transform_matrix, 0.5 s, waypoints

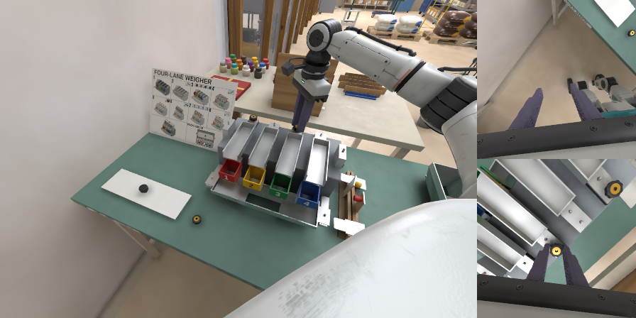R 505 -452 988, 0 0 -100, 96 -28 0, 29. L 320 335 1091, 0 0 -100, 1 -100 0, 61. Base. Head -27 46. Camera 141 -37 1360, 61 -32 -72, -46 -89 0
right matrix: 0.276 0.961 -0.003 0.505 0.961 -0.276 0.004 -0.452 0.003 -0.004 -1.000 0.988; gripper: 0.029
left matrix: 1.000 0.007 -0.001 0.320 0.007 -1.000 -0.004 0.335 -0.001 0.004 -1.000 1.091; gripper: 0.061
base: 0.000 0.000 0.000
head: -0.475 0.808

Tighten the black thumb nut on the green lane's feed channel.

right matrix: 0.868 0.497 0.001 0.505 0.497 -0.868 0.004 -0.452 0.003 -0.004 -1.000 0.987; gripper: 0.023
